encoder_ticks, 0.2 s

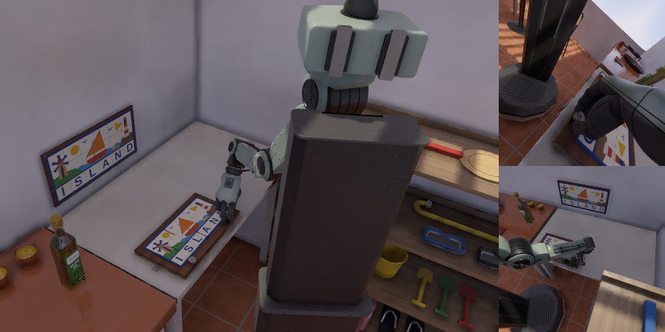R joints -20 27 44 23 -100 -143, 453 202 47, 0 0 -100, -95 32 0, 18, tips 19 38 149, 31 74 150, 8 75 149, -14 49 76. Torso joints 835. Base. Camera -720 222 1145, 81 -5 -59, -1 -100 8
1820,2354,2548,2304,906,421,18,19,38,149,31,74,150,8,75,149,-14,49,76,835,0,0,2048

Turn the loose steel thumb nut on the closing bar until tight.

1862,2288,2654,2386,946,597,3,21,55,143,30,66,147,8,66,147,-14,49,74,835,0,0,2048
